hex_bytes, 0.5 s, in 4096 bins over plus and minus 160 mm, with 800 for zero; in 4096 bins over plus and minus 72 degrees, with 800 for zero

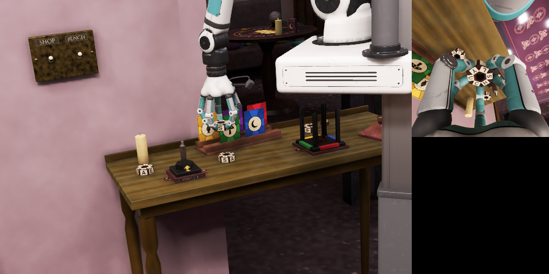R 4 478 1684, 1 100 0, -93 1 -37, 47, tips 0 -31 145, 30 -10 146, 20 26 146, -19 25 146, -30 -10 146. Base. Camera 632, -3 29 96, 100 9 0

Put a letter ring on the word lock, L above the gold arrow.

71FD6E7387FA803AEFCA8800800800800800800800800800800800800800800800800800800
